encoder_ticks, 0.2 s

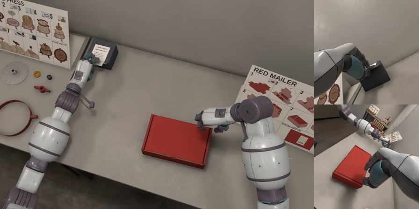R joints 78 33 -38 86 88 -94 -55, 750 -149 998, 0 1 -100, -8 100 1, 28, tips 22 34 153, 30 82 155, 6 82 154. L joints 43 32 -8 82 3 -12 29, 918 449 885, 77 4 -63, -63 -4 -78, 0, tips 22 -49 152, 30 -68 155, 6 -69 154. Torso joints 473. Base. Camera 325 -127 2194, 35 16 -92, 35 -94 -3
2937,2424,1613,3025,3054,976,1423,28,22,34,153,30,82,155,6,82,154,2536,2408,1958,2986,2087,1910,2383,0,22,-49,152,30,-68,155,6,-69,154,473,0,0,2048

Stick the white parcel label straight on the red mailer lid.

2937,2425,1614,3027,3054,976,1424,28,21,34,153,30,83,154,6,82,154,2515,2406,1979,3020,2080,1910,2382,0,23,-54,150,30,-60,152,6,-65,152,473,0,0,2048
